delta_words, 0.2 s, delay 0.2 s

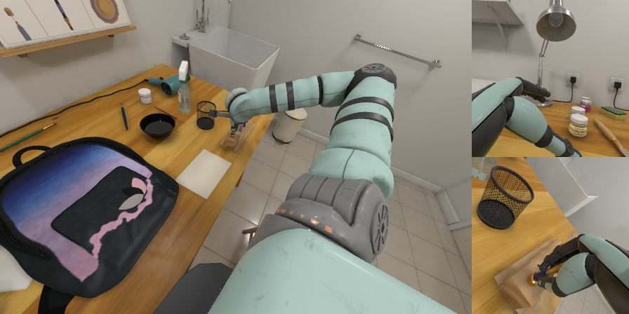R 72 441 510, 0 100 1, 21 -1 98, 5, tips 10 31 104, 20 48 105, 5 49 104. L -456 415 -308, -30 43 85, 91 41 11, 81, tips 13 10 103, 18 -89 104, 3 -89 105. Base. Head -55 43. Camera 533, 14 75 64, 98 -18 0

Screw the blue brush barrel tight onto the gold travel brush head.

R right 1 down 1 tipaway 0 close 5t505517494i498492497m499492497 L right 1 up 1 away 1 tipaway 0 B500500500 E500500
